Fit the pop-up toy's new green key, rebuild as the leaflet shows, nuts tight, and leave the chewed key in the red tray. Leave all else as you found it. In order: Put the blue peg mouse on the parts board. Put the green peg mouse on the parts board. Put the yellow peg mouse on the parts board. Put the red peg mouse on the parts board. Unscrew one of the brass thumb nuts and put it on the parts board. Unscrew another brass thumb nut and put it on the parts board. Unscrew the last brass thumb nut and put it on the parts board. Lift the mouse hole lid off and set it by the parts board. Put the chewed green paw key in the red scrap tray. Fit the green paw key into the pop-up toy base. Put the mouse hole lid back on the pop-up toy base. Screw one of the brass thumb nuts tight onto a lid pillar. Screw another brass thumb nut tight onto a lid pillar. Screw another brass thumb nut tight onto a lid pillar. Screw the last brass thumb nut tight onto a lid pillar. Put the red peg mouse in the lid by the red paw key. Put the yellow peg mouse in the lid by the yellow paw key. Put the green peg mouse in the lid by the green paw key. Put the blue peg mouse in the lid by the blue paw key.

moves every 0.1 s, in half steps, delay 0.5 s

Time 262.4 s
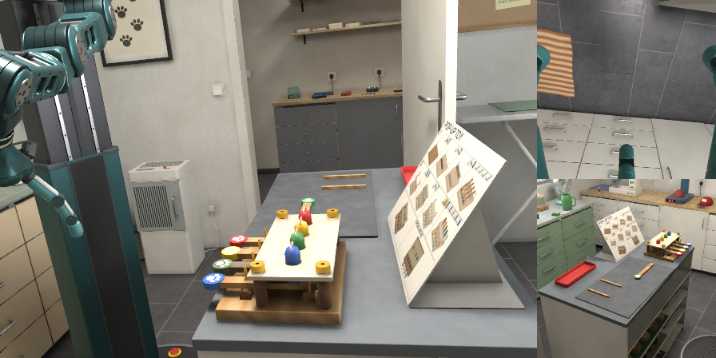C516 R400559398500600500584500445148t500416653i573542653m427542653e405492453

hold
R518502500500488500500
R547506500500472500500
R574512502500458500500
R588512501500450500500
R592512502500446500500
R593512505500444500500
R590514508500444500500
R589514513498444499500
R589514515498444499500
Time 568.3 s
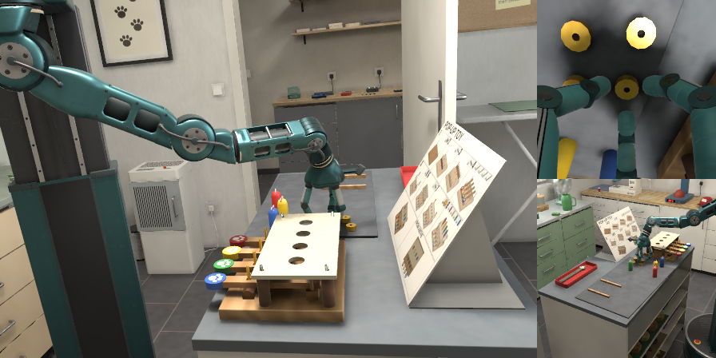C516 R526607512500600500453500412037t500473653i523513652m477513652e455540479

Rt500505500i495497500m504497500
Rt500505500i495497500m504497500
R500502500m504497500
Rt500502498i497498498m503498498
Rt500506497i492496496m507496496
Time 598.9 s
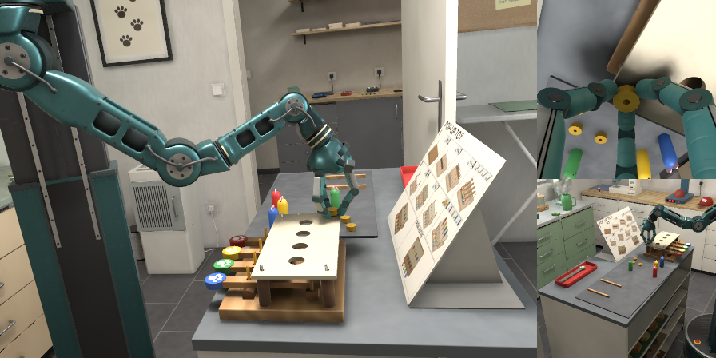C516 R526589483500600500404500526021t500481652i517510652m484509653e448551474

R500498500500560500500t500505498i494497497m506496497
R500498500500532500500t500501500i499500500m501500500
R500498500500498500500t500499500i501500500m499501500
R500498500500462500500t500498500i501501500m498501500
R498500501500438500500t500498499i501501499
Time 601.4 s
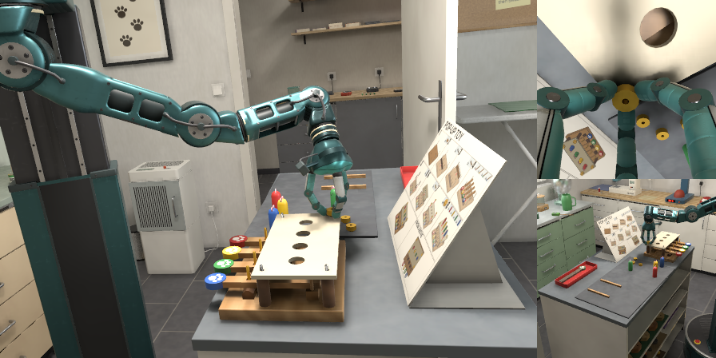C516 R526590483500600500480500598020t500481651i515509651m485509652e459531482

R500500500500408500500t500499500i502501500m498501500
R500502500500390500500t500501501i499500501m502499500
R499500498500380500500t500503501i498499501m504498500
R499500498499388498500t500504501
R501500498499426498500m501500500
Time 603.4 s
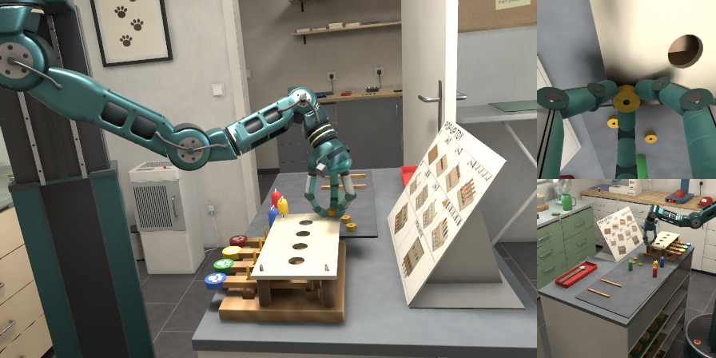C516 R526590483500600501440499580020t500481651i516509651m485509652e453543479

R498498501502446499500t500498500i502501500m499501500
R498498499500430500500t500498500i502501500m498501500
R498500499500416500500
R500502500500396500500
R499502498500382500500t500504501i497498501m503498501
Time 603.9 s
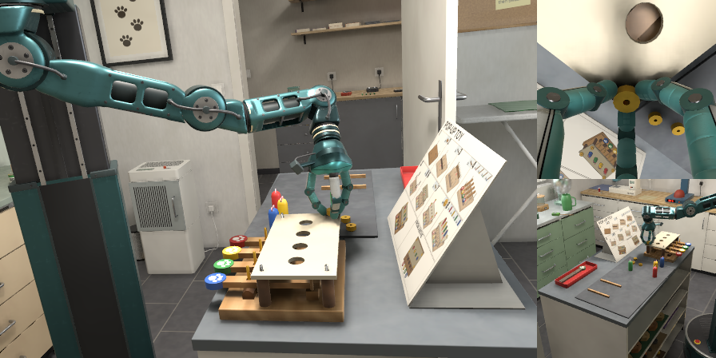C516 R526590483500600500493500600022t500480652i517510652m484509652e462526482

R499500498500378500500t500504501i497498501
R499498496501406498500t500501500
R499500498501452498500t500502498i498499498m503499498
R500500500500514500500t500506497i493496496m507496496
R500502500501572502500t500509496i489494494m512493493
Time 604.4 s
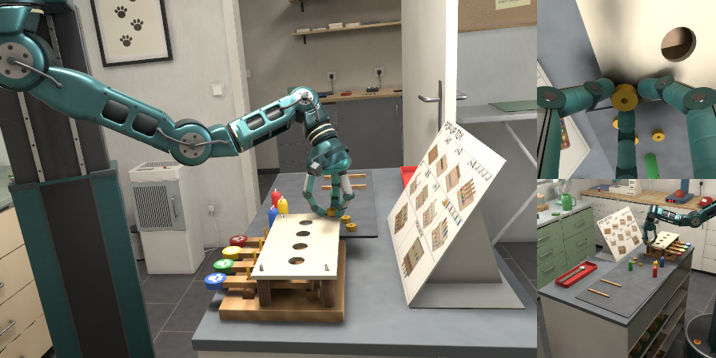C516 R526589483499600500440499580027t500478652i519511652m482511652e452544479

R500500500500608500500
R500500500500620500500
R500498500498612501500
R500498500498596501500
R500498500500582500500t500508496
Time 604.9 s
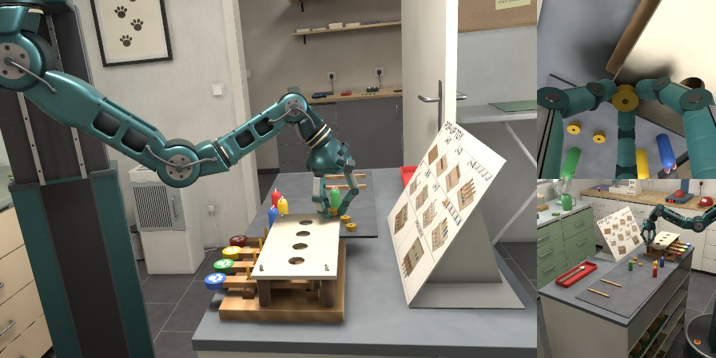C516 R526589483500600500403500523021t500480652i516509652m484509652e447551474

R499498498500566500500t500505498i495497497m506496497
R499498498500538500500t500501500i499499500m501499500
R499498498500502500500t500499500i501500500m499500500
R499500498500462500500t500498500i501501500m499501500
R499500498500436500500t500498499i501501499m498501499
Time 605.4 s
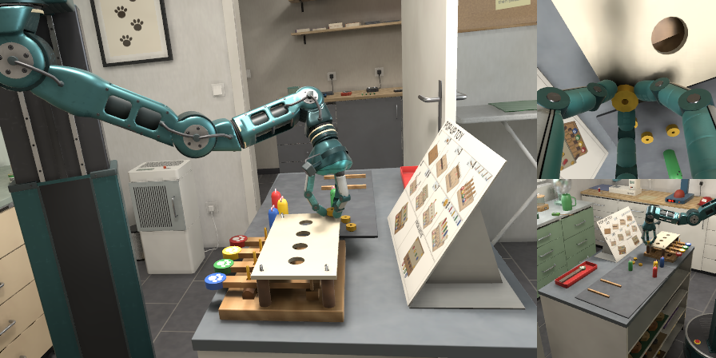C516 R526590483500600500463500593019t500481652i515509651m485509652e457537481

R498500499500422500500t500497500i502501500m498501500
R498500501500406500500i502501500m498501500
R498502501500388500500t500501501i499500501m502499500
R500500500499380498500t500503501i497498501m504498500
R499500498501386498500t500504500
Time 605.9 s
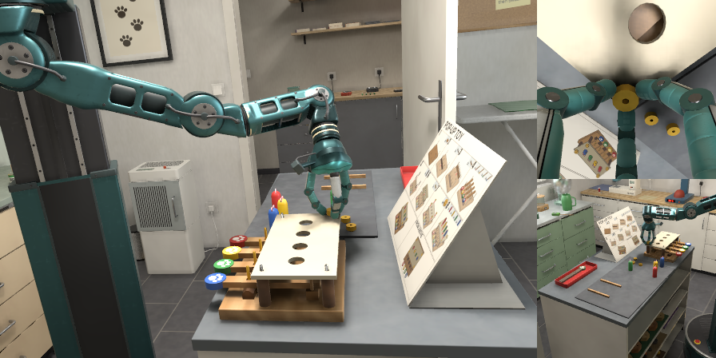C516 R526589483500600501482499598023t500479652i517510652m483510652e460531482

R499500498501428498500t500501500i499500500m501500500
R499500498500480500500t500504498i496497497m504498497
R500502500501544502500t500507497i491495495m509495495
R500502500501594502500t500506497i493496496
R500500500500618500500i493496497
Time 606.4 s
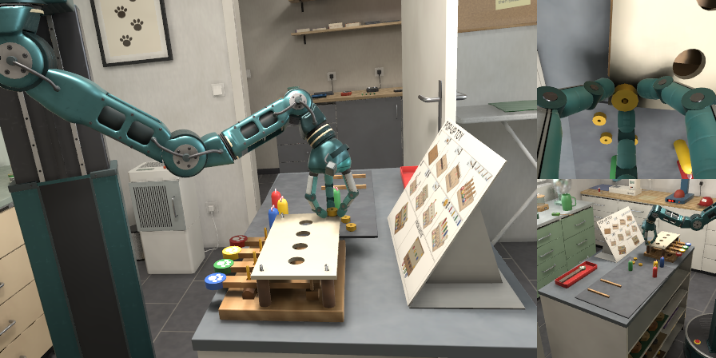C516 R526589483499600500412499547025t500478652i518510652m483510652e449549476

R498498501498620501500t500506497i492496496m510494495
R500498500498604501500t500507497i491495496m511494495
R500498500498586501500t500508497i490495495m511493494
R499498498500576500500t500506497i492496496m509494495
R498498499500552500500t500503499i496498498m504498498
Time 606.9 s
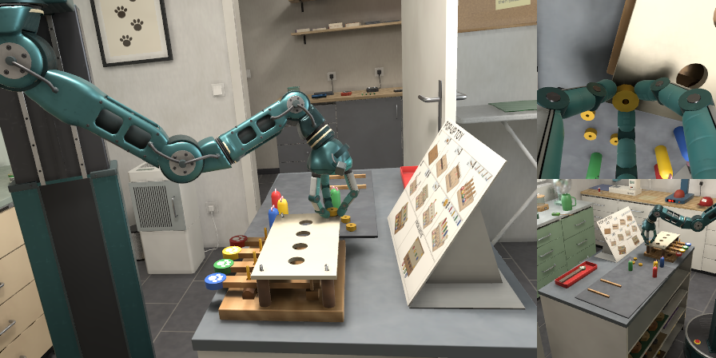C516 R526590483499600501412499548021t500480652i515509652m484509652e449549476

Rt500499500i501500500m499500500
R498498501500482500500t500498500
R498498499500448500500t500498500i501501500m499501500
R498500499500428500500t500498500i502501500m498501500
R499500498500414500500
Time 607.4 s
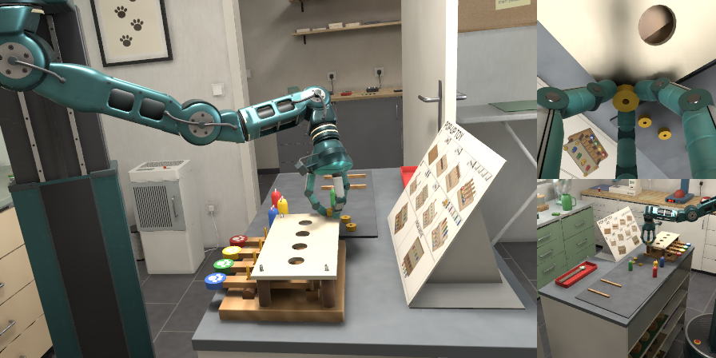C516 R526590483500600501483499598020t500480651i515509651m484509651e460530482

R500502500500396500500
R500502500499384498500t500503501i497498501m503498501
R498500499501380498500
R499498498501406498500t500504500m504498500
R501500498500452500500t500501499i499499499m503499498
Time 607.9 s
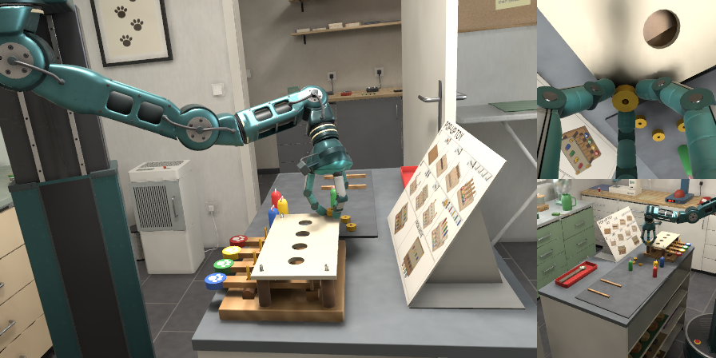C516 R526589483500600500462499593025t500478652i517510652m482510652e457537481

R500502500500512500500t500505498i494497497m506497497
R500502500500572500500t500507497i491495495m509495495
R499500502500608500500
R501500502500622500500t500507497i491495495m510494495
R500500500500614500500t500508497i490494495
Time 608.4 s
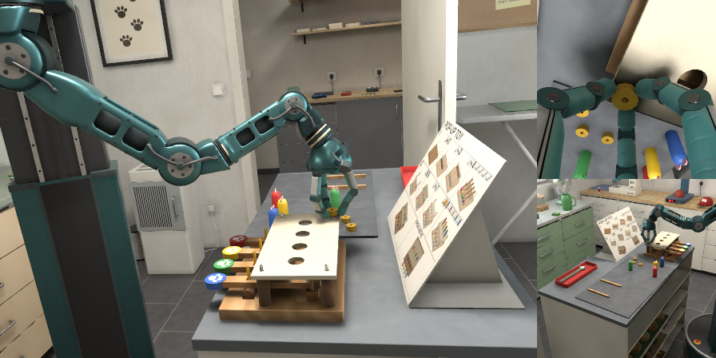C516 R526589483500600500403500523023t500479653i517510653m483510653e447552473

R500500500498596501500t500508496i489493494m512493494
R502500499498580501500
R502500499500566500500t500505498i493496497m508496497
R499498498500540500500t500501500i498499500m502499500
R499500498500506500500t500499500i501500500m499500500
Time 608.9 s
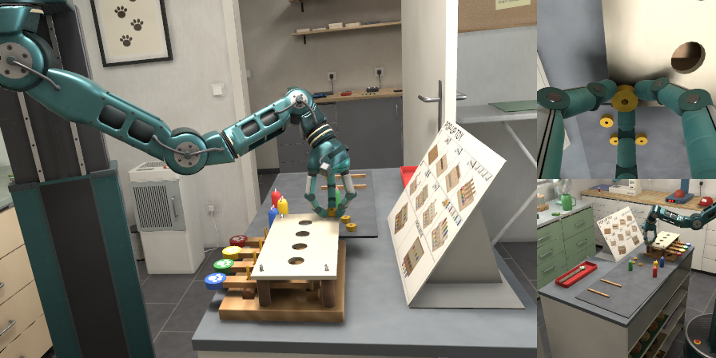C516 R526590483500600501432499574020t500481652i515509652m484509652e452545478

R499500498501468502500t500499500i501501500m499501500
R499500498500440500500t500498499i502501499m498501499
R499500498500426500500t500498500i502501500m498501500
R498502501500410500500t500497500i502501500m497502500
R500500500500392500500t500500501i500500501m500500501
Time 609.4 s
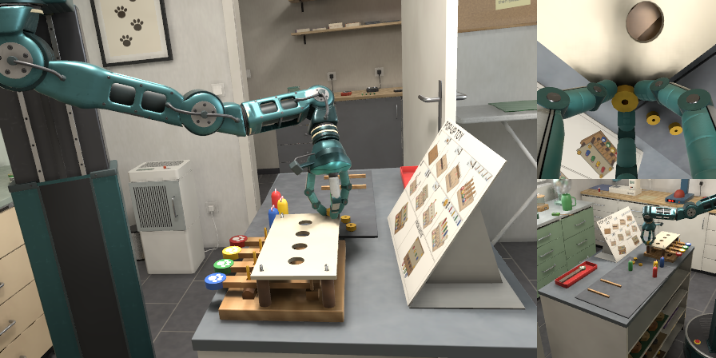C516 R526590483501600500492500600021t500480652i515509652m484509652e461527482

R500500500500382500500t500503500i497498500m504498500
R499500498499382498500
R499500498501418498500t500501500i499499500m502499500
R499502496499468498500t500503499i495497498m505497497
R499502498500532500500t500506497i491495495m508495495
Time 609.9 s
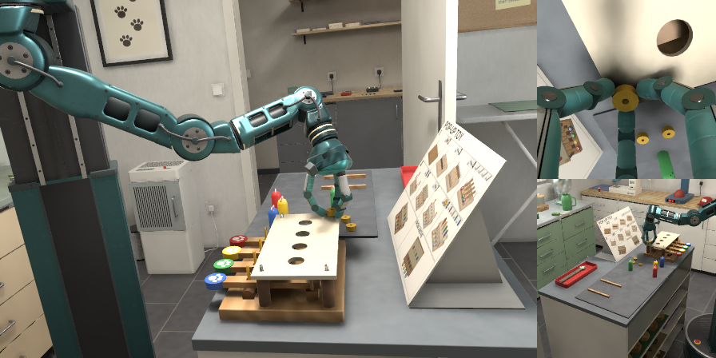C516 R526590483499600501443499582027t500477652i518510652m481511652e454542479

R500502500501586502500i492495496
R501500502501616502500m508495496
R500500500500622500500t500506498i492496496m509495496
R500500500498606499500t500507497i491495495m510494495
R500500500498588501500t500507497i490494495
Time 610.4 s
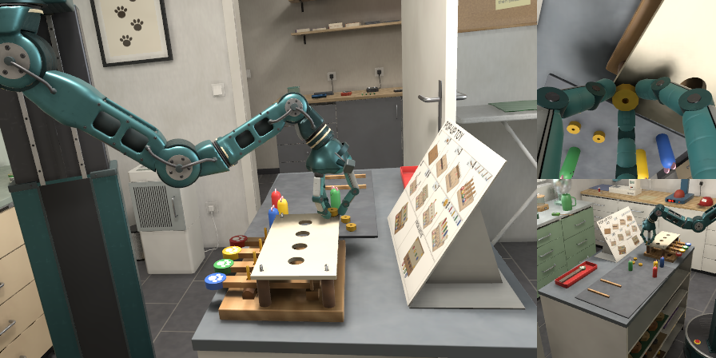C516 R526589483500600500402500518023t500479652i516509652m483510653e447552473

R500500500500578500500t500506498i492495496m509495496
R499500498500558500500t500503499i496498498m504497498
R499498498500530500500t500500501i500500501m500500501
R499500498500494500500t500499500i501500500m499500500
R499500498500458500500t500498500i501501500m499501500
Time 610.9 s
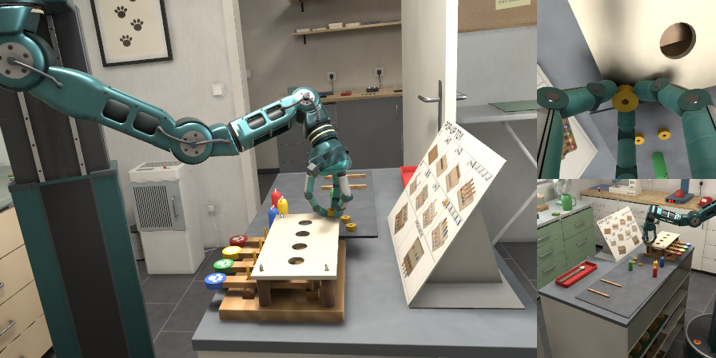C516 R526590483500600501453500588020t500480651i515509651m484509652e455540480

R498500499500434500500t500498499i501501499m498501499
R499500498500422500500t500498500
R500502500500404500500t500499500i501501500
R500502500500388500500t500501501i499499501m502499501
R498500501500380500500t500503501i498499501
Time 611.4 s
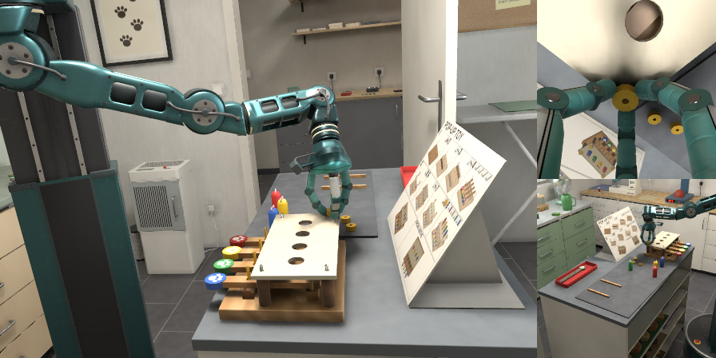C516 R526590483500600500489500599022t500479652i516509652m483510652e461528482

R499500498499390498500
R501500498501432498500t500501500i499500500m501500500
Rt500504498i494497497m507496497
R499504498500496500500t500507496i489494494m513493493
Rt500509496i487492493m515491492
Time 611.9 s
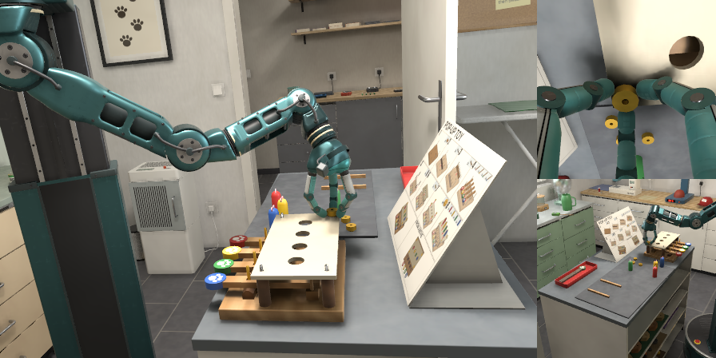C516 R526590483499600500423499563026t500478652i517510652m481511652e451547477

hold
R499502496501512502500t500507497
R496502495499554502500
R497504497499598502500
R498502499498618501500t500508497m509495496
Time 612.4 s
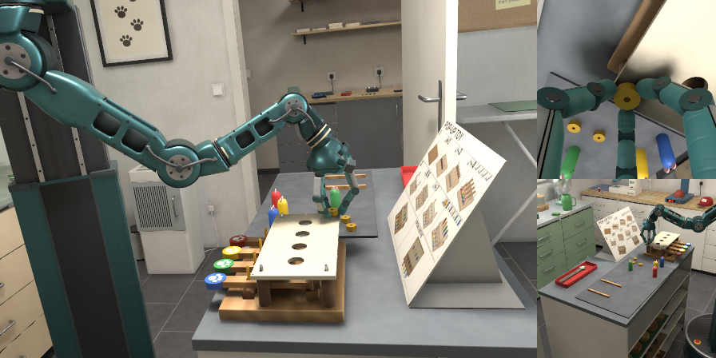C516 R526589483501600500401500517025t500480652i517510653m480512653e447552473

R498502499498618501500
R499502498498602501500
R499502498498586501500
R502502499500574500500t500506497i492495496m509495496
R501500498500550500500t500502499i497498499m504498499
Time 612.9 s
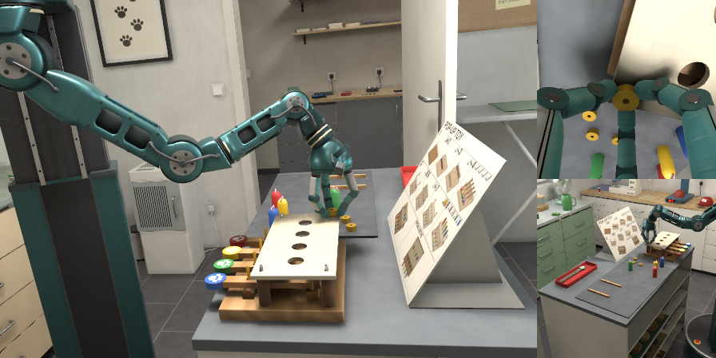C516 R526590483500600501413499550020t500481652i515509652m485509651e449549476

Rt500499500i501500500m499500500
R501502498500482500500t500499500
R499502498500450500500t500498500i501501500m499501500
R500502500500432500500t500497500i501501500m498501500
R498502501500416500500t500497500i502501500
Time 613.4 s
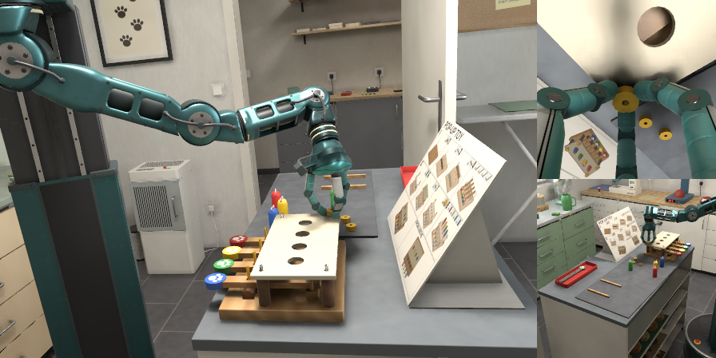C516 R526590483500600500483500599020t500481651i515509651m484509651e460531482

R498502501500396500500t500499500i502501500m498501500
R498502499500382500500t500503501i498499501m499501501
R500502500500376500500
R502500499501398498500t500498501m499501501
R502500499501444498500t500502498i499499499m505497498
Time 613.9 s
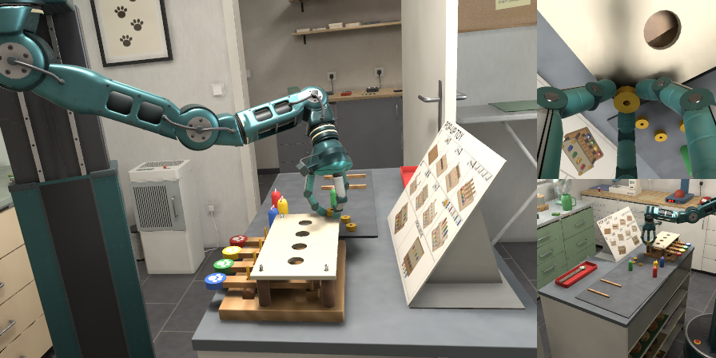C516 R526590483500600500465500594024t500479651i517510652m482511652e457537481

R502502499501504498500t500506497i494497496m510494495
R502502499500564500500t500509496i490494494m515491493
R500500500500604500500
R500500500500620500500m511493495
R500500500498612499500t500505499i495497498m505497498
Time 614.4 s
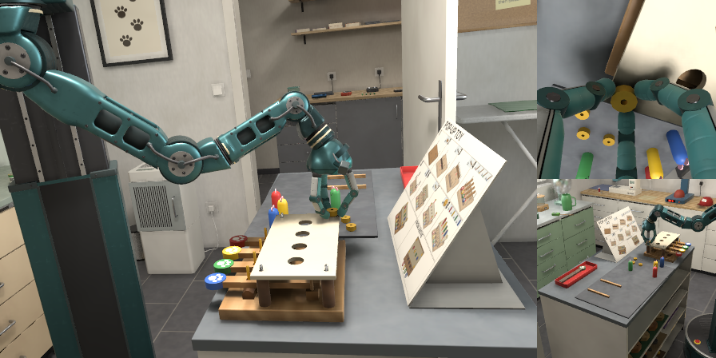C516 R526590483499600500403499525026t500478653i515509652m478513653e448551474

R498500501498596501500t500507497i493496497m508495496
R494502500499582502500t500509496i489494495m511494495
R487502500499572502500t500506497i489494496m504497498
R494500502498546501500t500496502i498499499m500500501
R499502502500512500500t500493503i502501501m498501501
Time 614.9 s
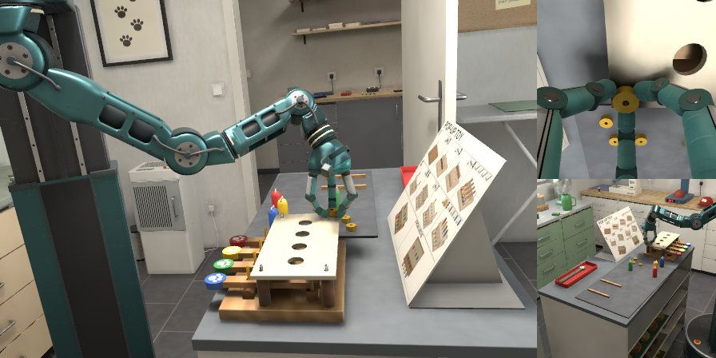C516 R526590483500600501432499573023t500478652i515509651m482511652e452545478

R501504502500472500500t500493502i503502500
R500502500500442500500t500495501i504502500m497502500
R499502498500428500500t500496501i503502500m498501500
R499502498500412500500t500497501
R502502499502392501500t500500501i501500501m500500501
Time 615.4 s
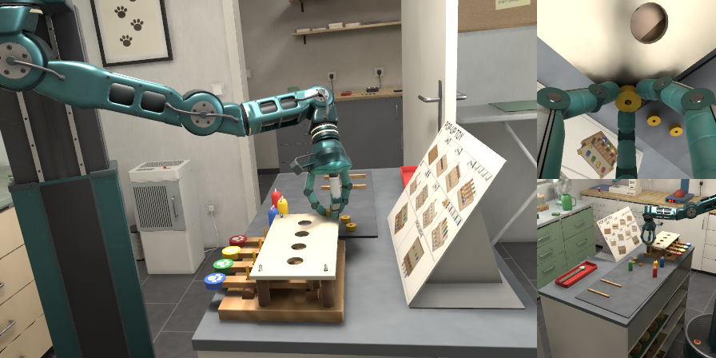C516 R526589482500600500492500600022t500482651i517510652m482510651e462527482

R502502499502380499500t500505501i497498501m503498501
R502502499501376498500t500505500
R501500498501410498500t500506500i497498501m505497500
Rt500502499i496498500m502499499
R499502498500524500500t500504498i498499499m506496497
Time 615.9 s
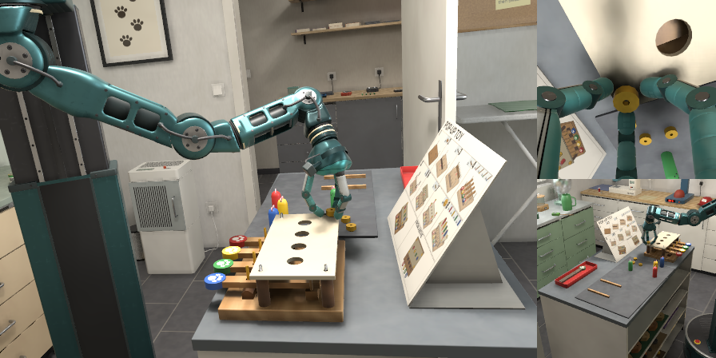C516 R526590483500600500446500584031t500476652i521512652m480512652e454542480

R498502499500580500500t500507497i494496497m511493495
R500502500499612498500t500511495i491495495m516491492
R500500500499620498500t500511495i490494495
R500500500498608501500m513492493
R495502497499592502500
